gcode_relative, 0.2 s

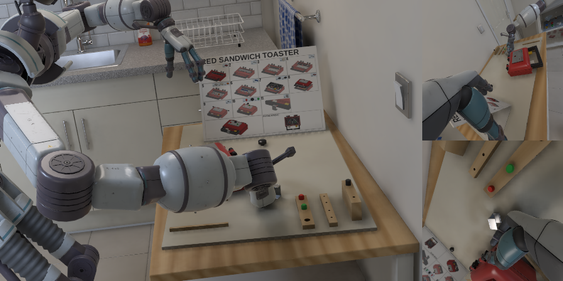R 713 -188 62, -22 98 -2, 17 2 -99, 7, tips 22 39 153, 24 78 155, 9 54 91. L 511 317 239, 0 0 -100, -74 67 0, 115, tips 22 10 153, 30 -125 155, 6 -126 155. Base. Camera 703 -1709 754, -6 93 -35, 99 2 -11

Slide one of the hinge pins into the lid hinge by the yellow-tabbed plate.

T1 G91 G1 X-3.5 Y-6.4 Z9.3 A0.0 B0.0 C0.0 S7.0
T1 M100 (middle) -1.0 -0.3 -0.5
